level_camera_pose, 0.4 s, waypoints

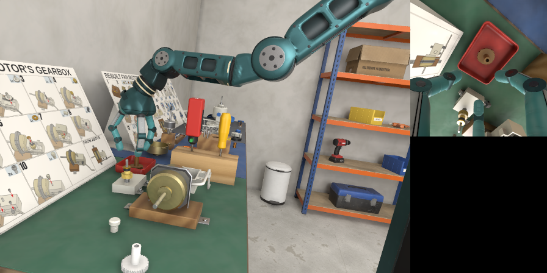R -168 199 709, 1 100 -1, 100 -1 -6, 61, tips 0 -39 153, 34 19 153, -33 19 153. Camera 1077, 3 20 98, 99 -13 0
R458550427501600499600499494061t500500500i500500500m500500500

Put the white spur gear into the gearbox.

R464539388501600500594499533063t500499500m499501500
